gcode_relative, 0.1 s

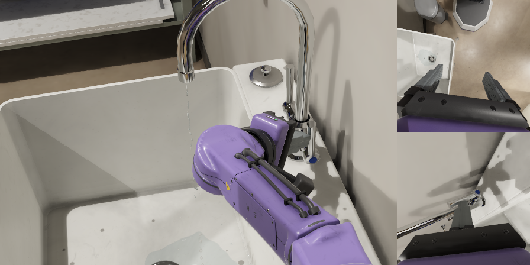R 573 -608 969, 55 -69 -48, -34 34 -88, 0. L 422 -31 1164, 0 0 -100, 0 100 0, 94. Camera -136 -357 1684, 73 -9 -68, -18 -98 -5

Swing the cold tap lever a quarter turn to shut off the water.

T1 G91 G1 X0.1 Y-1.6 Z0.1
